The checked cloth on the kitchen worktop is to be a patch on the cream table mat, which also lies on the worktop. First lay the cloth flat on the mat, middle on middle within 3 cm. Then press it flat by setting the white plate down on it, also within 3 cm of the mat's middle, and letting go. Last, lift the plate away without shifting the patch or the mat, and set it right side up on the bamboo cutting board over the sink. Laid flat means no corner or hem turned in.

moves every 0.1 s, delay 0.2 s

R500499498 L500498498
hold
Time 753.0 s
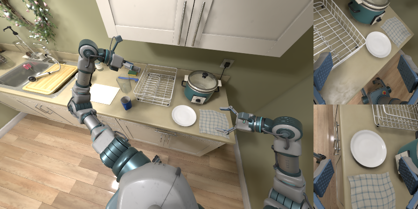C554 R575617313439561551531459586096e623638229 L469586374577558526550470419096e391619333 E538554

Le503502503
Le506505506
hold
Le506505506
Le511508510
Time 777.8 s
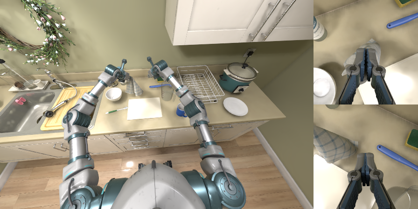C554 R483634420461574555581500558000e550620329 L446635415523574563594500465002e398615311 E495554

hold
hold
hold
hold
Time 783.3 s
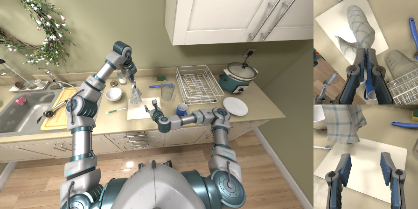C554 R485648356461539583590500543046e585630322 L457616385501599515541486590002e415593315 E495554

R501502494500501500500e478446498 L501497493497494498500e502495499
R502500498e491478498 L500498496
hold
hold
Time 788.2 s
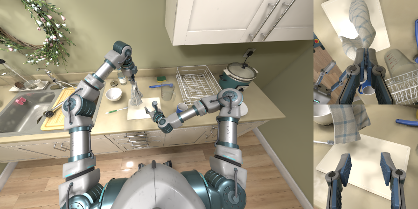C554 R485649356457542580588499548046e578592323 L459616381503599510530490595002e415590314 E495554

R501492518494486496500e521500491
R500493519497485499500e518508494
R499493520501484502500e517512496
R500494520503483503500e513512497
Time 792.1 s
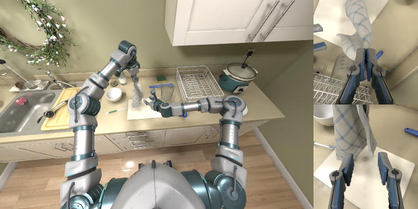C554 R481646370447547571580500560038e587604322 L461616386498599514439488579002e420589315 E495554

hold
hold
hold
R496503506500500500492
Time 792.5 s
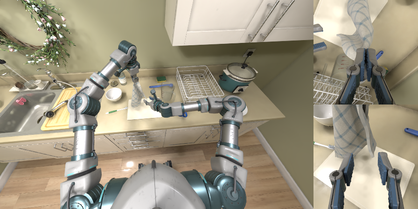C554 R481646370447547571580500560038e587604322 L461616386498599514439488579002e420589315 E495554

R493508514
R491510516
R491508515
R492507512e487505505
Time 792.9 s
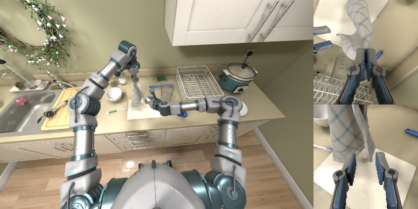C554 R480649374447547571580500559030e585605323 L461616386498599514439487579002e420589315 E495554

R492506509e489503504
R492505509
R492505509
R493504510
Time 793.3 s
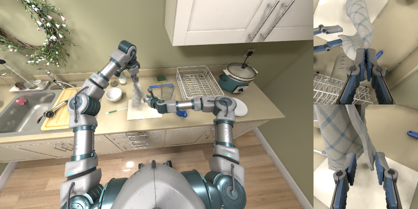C554 R476652380447547571580500560030e581607325 L461616386498599514439488579002e420588315 E495554

R493505508
R496502504
hold
hold
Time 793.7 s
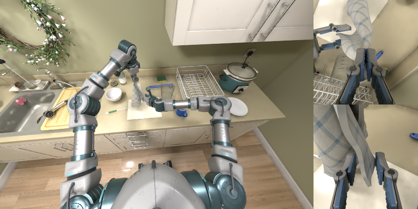C554 R473655384447547571580500559030e577610326 L462616385498599514439488579002e420588315 E495554

hold
hold
hold
R500499499
hold
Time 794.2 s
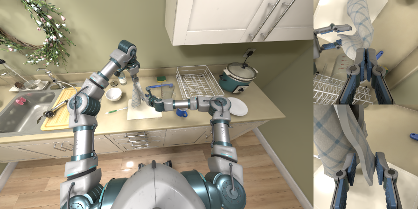C554 R473655384447547571580500559030e577610326 L461616385498599514439488579002e420588315 E495554

hold
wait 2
R500498498500500500470
hold
R500498499
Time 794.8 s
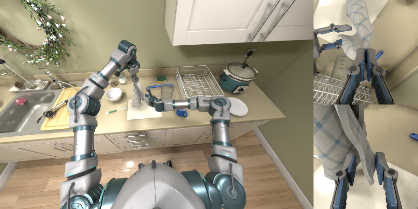C554 R473655384447547571580500559030e577610326 L461616385498599514439488579002e420588315 E495554

hold
hold
hold
hold
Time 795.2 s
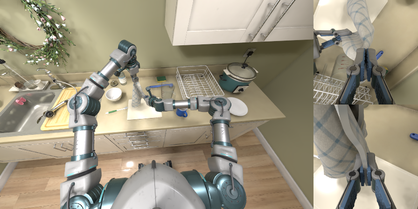C554 R473655384447547571580500559002e577610326 L461616385498599514439488579002e420588315 E495554

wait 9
R496497492495500502500 L496499500501500499500
R492495485490501504500 L493499501502499498500
R488492480487501505500e494487500 L491499502502499497500e497502500
R486490477484500506500 L490499503502499497500e495504499
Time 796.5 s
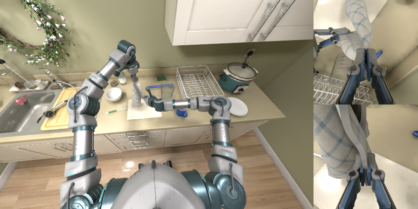C554 R472654382446549569580505559002e576609326 L460616386498599515439487578002e419589314 E495554

R486488477483500506500 L488499503503499496500
R486485478483500506500 L487499504503499496500
R485485479483500507500 L485502505503499496500
R484482482483500507500 L485502506504499496500
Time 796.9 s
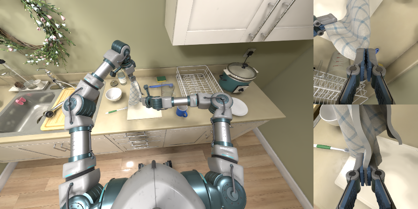C554 R466650373442559556579526555002e574603326 L456616388503598518437488577002e415590314 E495554

R483482483483500507500 L485503506504498495500
R483480484483500507500 L485504506504498495500
R483479487483500507500 L486505505504499496500
R483479489483500507500 L487505505503499496500
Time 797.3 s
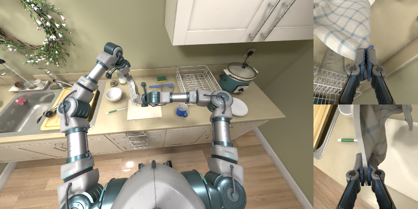C554 R459642366435564540576548545002e572599326 L449618392510597523434489575002e409592312 E495554

R483479491483500507500 L489506504503499496500
R483479494483501507500 L490506504503499497500
R483479496484501507500 L492505503502499498500
R483480498484500507500 L493505502502499498500
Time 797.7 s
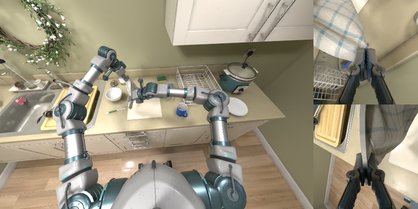C554 R451633362428566523569565530002e567598327 L444621394515595528433489573002e403596311 E495554

R486484499487500506500 L496504501502500498500
R490488500490500504500 L497502501501500498500
R496492500 L498500500
R500496498499500501500
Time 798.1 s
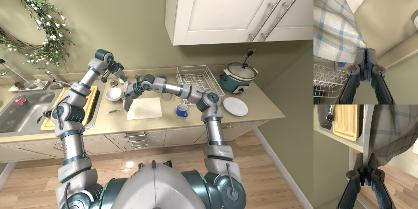C554 R444626362422562509563576514002e561602328 L441624396518593531432489572002e400598310 E495554

R502498498500501501500
hold
hold
hold
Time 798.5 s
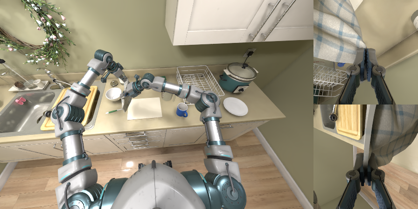C554 R443625362422561508562578511002e560602328 L440624396519593531432490572002e399599310 E495554

hold
R502499499 L502498498
R503499499 L503498498
hold
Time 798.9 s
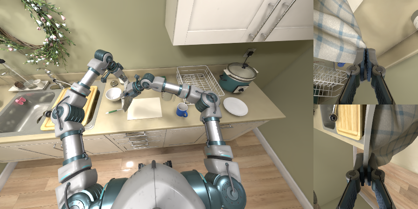C554 R443625362422561508562578511002e560602328 L440624396519593531432490572002e399599310 E495554

hold
hold
hold
hold
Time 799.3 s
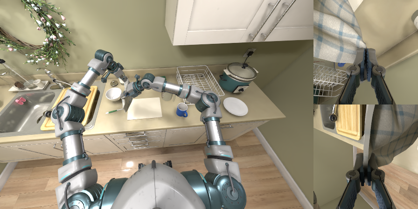C554 R443625362422561508562578511002e560602328 L440624396518593531432490572002e399599310 E495554

hold
hold
hold
hold
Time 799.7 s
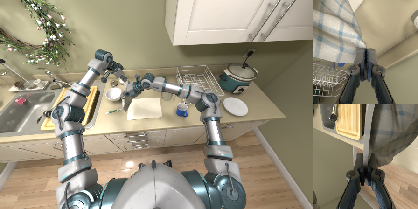C554 R443625362422561508562578511002e560602328 L440624396519593531432490572002e399599310 E495554

hold
hold
hold
hold
hold
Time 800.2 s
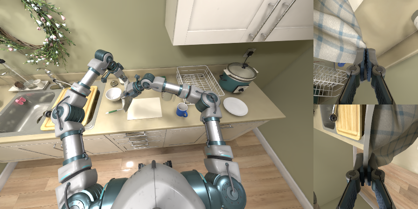C554 R443625362422561508562578511002e560602328 L440624396519593531432490572002e399599310 E495554

hold
R499510503 L498511503500498500500
R495522507 L495523507500497499500
R493530509 L494531510500496498500
R495531509500500500500 L495532510501496498500
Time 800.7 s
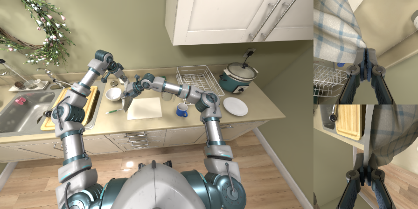C554 R443627363422562508562578511002e559604329 L440626397518593531431490572002e399600310 E495554

R505531505 L505532505
R517528500501500500500 L517529500501501500500
R526526496 L526527496500502500500
R530523494501499499500 L529525494500503500500
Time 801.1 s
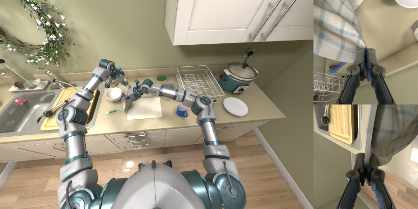C554 R442641366422562508562577511002e558612329 L439640401519593532427492568002e399607311 E495554

R531523493501499499500 L530525494500503500500
R530523493501499499500 L529524494500503500500
R529524493501499499500 L528525495500503500500
R528524494501500499500 L528525495500503499500
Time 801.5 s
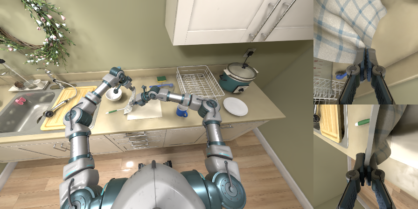C554 R453653365422562509563577513002e569618328 L450653400520593531430492571002e401614312 E495554

R528524495501500499500 L528525496500503499500
R528525495501499499500e521512492 L528526496500504500500
R528525495501499499500 L527526496500504500500
R527524495501499499500 L527526496501503500500
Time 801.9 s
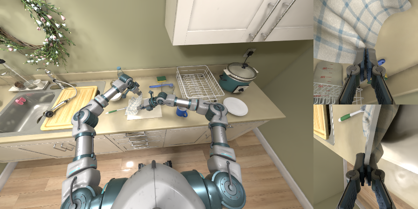C554 R465664363423563510564576515002e580623325 L462665398523593530433492574002e406620314 E495554

R526521496501499499500 L526522497501503500500
R524516497501500499500 L524517498
R522510497 L521511498500501500500
R520507497 L520507498
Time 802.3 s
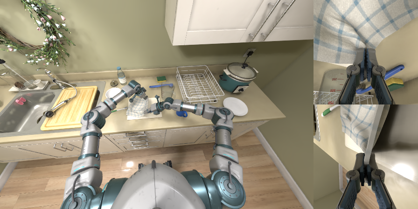C554 R477675361424564510565574517002e589628320 L474677397524593529438492578002e413626316 E495554

R519505498 L519505498
R518505498 L518505499
R513506498 L513506499
R506506499 L506507499
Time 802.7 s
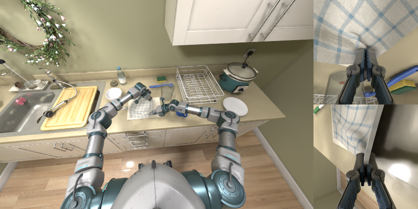C554 R486680361424564510565574517002e596630316 L483681396524593528438492578002e420628318 E495554

R501503499 L501504499
hold
hold
hold
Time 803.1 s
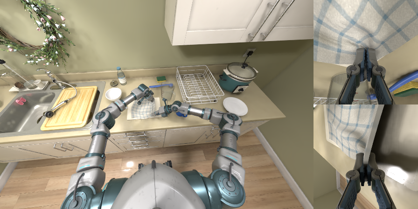C554 R490683361424564510565574517002e598632314 L487684396524593528438492578002e423629318 E495554

R499499498
R498499498 L498499498
R497499498 L497499498
hold
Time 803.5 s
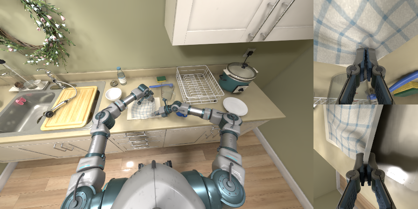C554 R490683361424564510565574517002e598632314 L487684396524593528438492578002e423629318 E495554

L498498499
L499498499
hold
hold
hold
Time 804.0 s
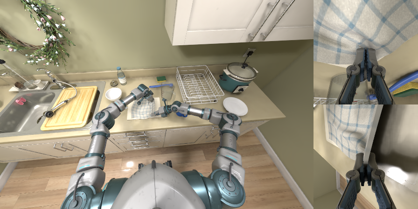C554 R490683361424564510565574517002e598632315 L486685396524593528438492578002e422629318 E495554

R499498498500500500512 L499498499500500500530
hold
L500499499
R499498499
hold
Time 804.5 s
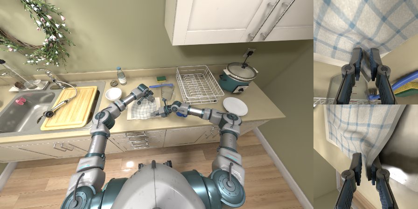C554 R490683361424564510565574517014e598632315 L486685397524593528438492578022e423629318 E495554

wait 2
R499498498
R499497498 L499498499
R499497499 L500499499
R500497498 L502498500
R502496495 L504497502
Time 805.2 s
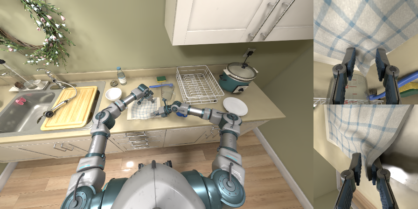C554 R490682361424564510565574517014e598632315 L487685397524593528438492578032e423629318 E495554

R504495491 L505495503
R507495488 L505492503
R508494486 L503485501
R508492485 L498475498
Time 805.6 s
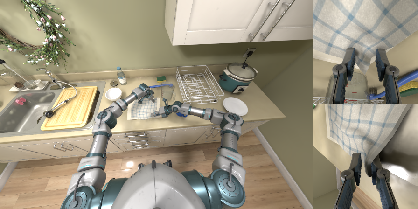C554 R491681359424564510565574517014e600631314 L489684398524593528438492578032e426629319 E495554

R507487487502500500500 L493467496501501500500
R504479489504500498500 L490463493503504501500
R502470490506501496500e506478499 L487459491505508502500
R502460491507501495500e506473499 L484455489507511503500
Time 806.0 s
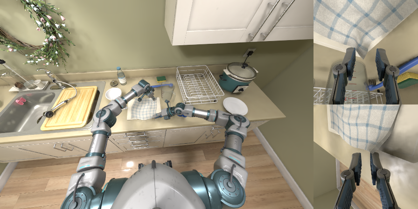C554 R494678353424564511565574518014e605629310 L488675398524593528439492579032e425624319 E495554

R501458491508501496500e505476498 L483455488507512504500
R501465492507501496500e502480499 L486462490506511504500
R501475495504501497500 L491473493504508502500
R500488498502500499500 L496488496501504501500
